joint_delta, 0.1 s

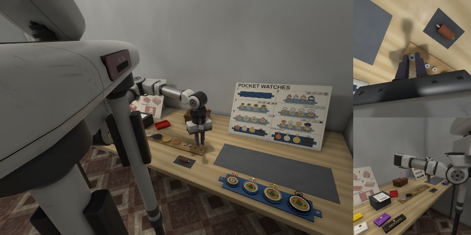R joints 12 100 91 122 82 84 36, 357 -392 69, 0 0 -100, -18 98 0, 15. Torso joints 584. Base. Camera -292 -298 548, 89 1 -45, -5 -99 -11

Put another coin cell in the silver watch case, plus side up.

R599503504461495499440497 B500500500
